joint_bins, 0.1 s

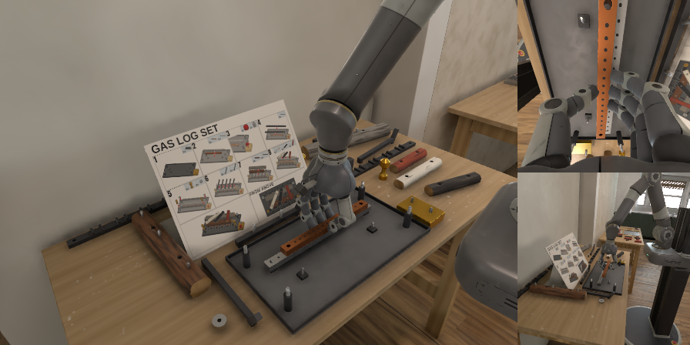R joints -13 21 2 131 -10 31 18, 447 104 83, 3 0 -100, 99 -15 3, 15, tips 0 -21 174, 30 17 178, 0 18 178, -30 18 177. Torso joints 756. Base. Camera 73 653 644, 62 -57 -54, -70 -71 -6

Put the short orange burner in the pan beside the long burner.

128 128 128 127 128 128 128 1 128 128 128 128 128 128 128 128 128 128 128 128 128 116 128 128
